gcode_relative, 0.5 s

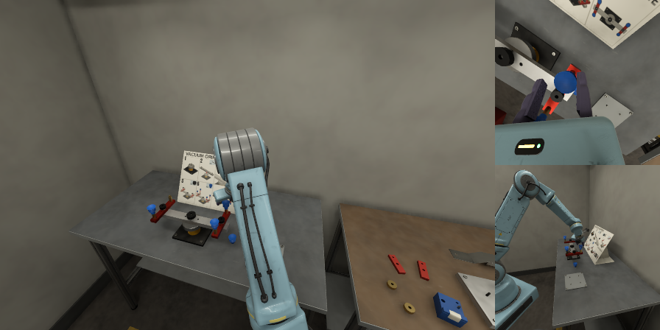R 591 -225 185, 45 -7 -89, -16 -99 0, 50. Base. Camera 11 129 747, 68 -54 -50, -62 -79 0

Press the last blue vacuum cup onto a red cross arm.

G91 G1 X-43.0 Y4.8 Z64.7 A-0.3 B-6.6 C8.8 S55.7
